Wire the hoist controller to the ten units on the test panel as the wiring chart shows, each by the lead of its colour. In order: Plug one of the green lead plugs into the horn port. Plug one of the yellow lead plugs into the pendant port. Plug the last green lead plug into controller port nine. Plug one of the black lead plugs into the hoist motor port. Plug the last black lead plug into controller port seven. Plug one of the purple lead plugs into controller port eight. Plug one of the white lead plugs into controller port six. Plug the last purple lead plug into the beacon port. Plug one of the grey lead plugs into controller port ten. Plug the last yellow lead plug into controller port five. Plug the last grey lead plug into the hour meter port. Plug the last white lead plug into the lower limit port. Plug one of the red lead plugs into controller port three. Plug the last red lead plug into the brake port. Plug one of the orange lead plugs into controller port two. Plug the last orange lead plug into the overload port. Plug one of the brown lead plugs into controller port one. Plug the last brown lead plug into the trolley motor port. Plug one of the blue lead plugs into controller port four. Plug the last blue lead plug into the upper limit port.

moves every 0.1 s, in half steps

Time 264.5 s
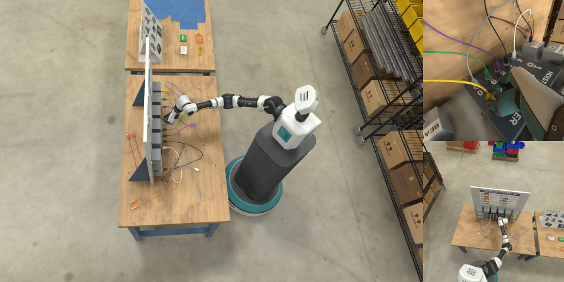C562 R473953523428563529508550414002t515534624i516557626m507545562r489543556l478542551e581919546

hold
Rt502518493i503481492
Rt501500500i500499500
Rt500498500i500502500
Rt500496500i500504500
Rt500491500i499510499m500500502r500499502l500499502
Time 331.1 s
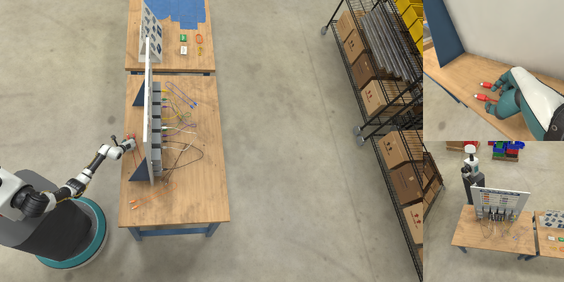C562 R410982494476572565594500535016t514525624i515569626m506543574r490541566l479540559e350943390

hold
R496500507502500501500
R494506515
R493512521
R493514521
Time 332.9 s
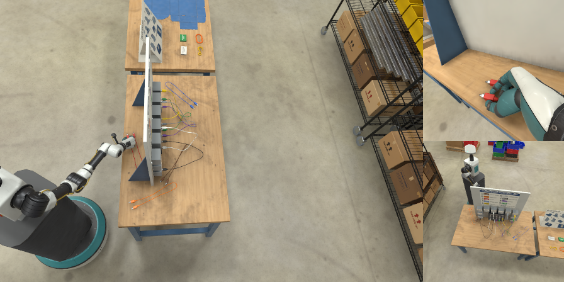C562 R408988501476572565594500535006t515531624i516560626m506543574r490541566l479540559e351937397

Rt500504500i501494500
Rt500503499i500495498
Rt501508497i501491496m500500497r500500498l500500498
Rt501514495i502486494r500500497
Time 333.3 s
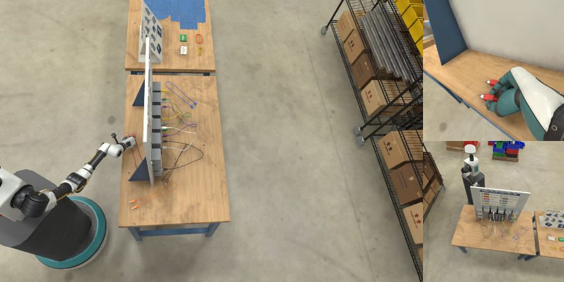C562 R408988501476572565594500535005t515531624i516557625m506543574r490541566l479540559e351937397

Ri502487495m500500497l501500497
Rt501514496m500500497r500500497
Rm500500497r500500497l501500498
Rm500500497l500500498
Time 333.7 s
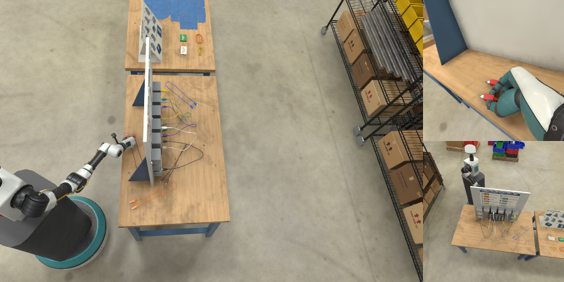C562 R408988501476572565594500535004t515532624i516557625m506544569r491540561l479540555e351937397

Rm500500497r500500497l500500498
R496492499t502516495i503484494m500500497l500500498
R496474499t503523492i504478490m500500497r499500497l500501498
R498452499t503524491i504477489m500500497l500501498
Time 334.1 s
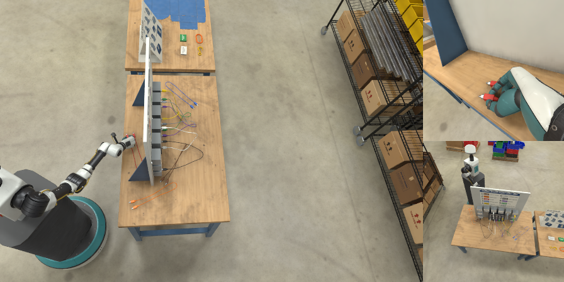C562 R408985501476572565594500535003t515533624i517556625m506544565r490540558l479540553e350938397

R498430499t503525491i504476489r500501498
R498418499m500501498l500501499
R501410496502500501500
R504404493504500501500r499501499l500501499
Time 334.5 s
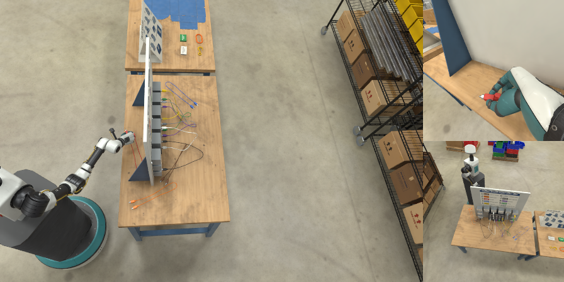C562 R408970501476571566594500535003t514533624i516557625m506545563r490541557l478541551e349939396

R505404489505500503500
R505400487505500503500
R507400487506498502500t505524491r500502499
R507400489506498502500
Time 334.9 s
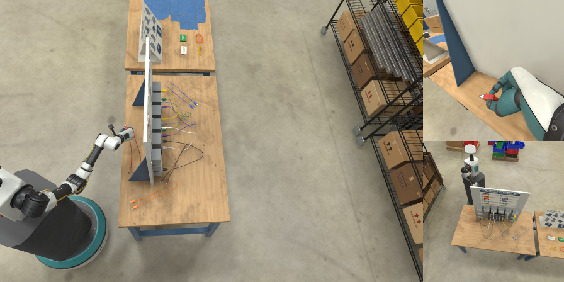C562 R410948498474568569594500535003t515533624i516557625m506545563r490543556l478542551e351939395

R507400489508500502500
R507400489508500502500
R505404489505500503500
R507400489506500502500
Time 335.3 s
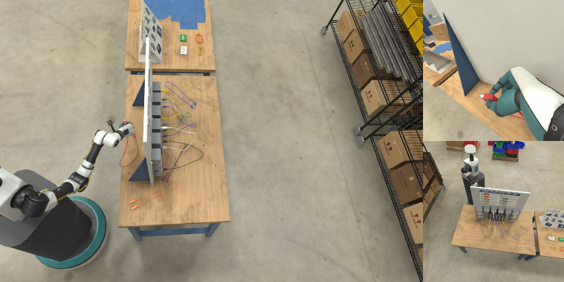C562 R412928496473564572594500535003t515533624i516557625m506545563r490543556l478542551e355936398

R505402489506500502500
R505402489506498502500
R505400487506498502500
R507402487505500503500
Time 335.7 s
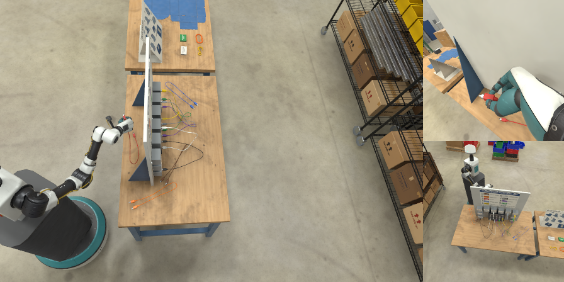C562 R414908494472560575594500535003t515533624i516557625m506545563r490543556l478542551e360930401

R507402489505500503500
R505402489506500502500
R505400487506500502500
R505400487506500502500
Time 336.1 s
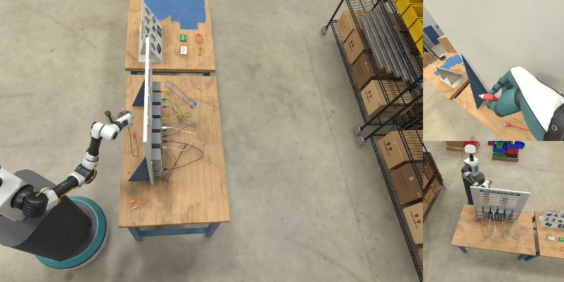C562 R416890492471557577594500535003t516533624i516557625m506545563r490543556l478542551e367921406

R505402489506500502500
R505402489506500502500
R505400489508500502500
R505402489508500502500
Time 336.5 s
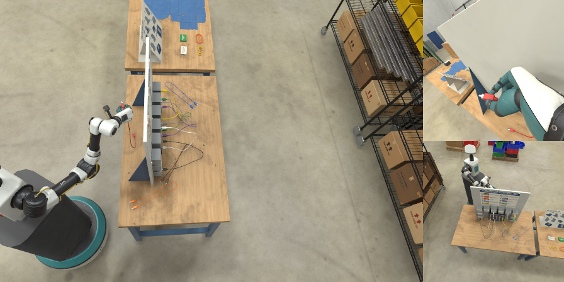C562 R418867490470553580594500535003t516533624i516557625m506545563r490543556l478542551e373910410

R505400489506500502500
R505400487506500502500
R505402487506500502500
R505402489506500502500
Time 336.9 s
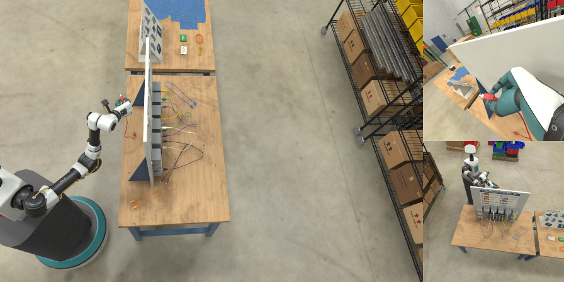C562 R419850488470549582594500535003t516533624i516557625m506545563r490543556l478542551e377896413

R505400489506500502500
R504400486508500502500
R504402486507500504500
R505402489506500502500
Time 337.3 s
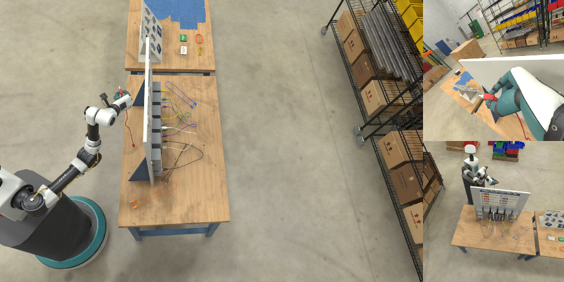C562 R421827486468544584594500535003t516533624i516557625m506545563r490543556l478542551e380879414

R505404489506500502500
R503408488506500502500
R503418488506502502500
R501430490504502501500
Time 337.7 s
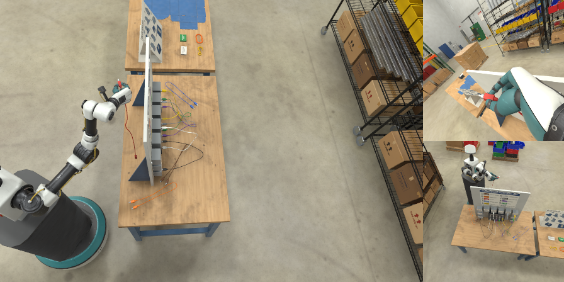C562 R423811484468541585594500535003t516533624i516557625m506545563r490543556l478542551e381863413

R500440492504500501500
R500448494504500501500
R499468496
hold
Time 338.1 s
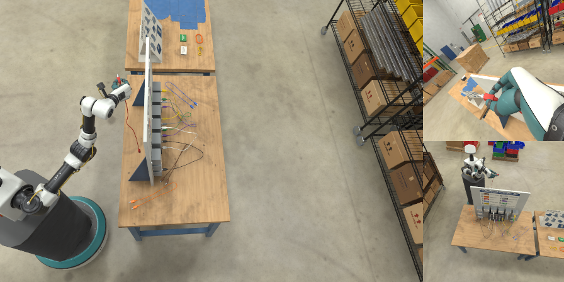C562 R423801483468539586594500535003t516533624i516557625m506545563r490543556l478542551e380853411

hold
hold
hold
hold
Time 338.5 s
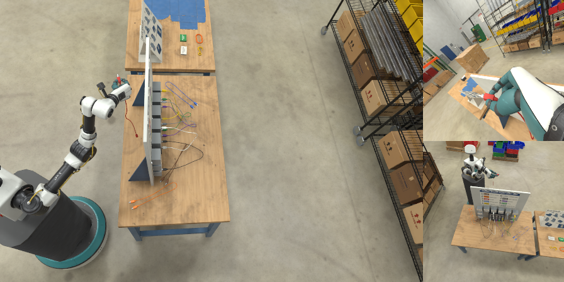C562 R423801483468539586594500535003t516533624i516557625m506545563r490543556l478542551e380853412

R494496498
R494496498t503524490
R494496498
hold
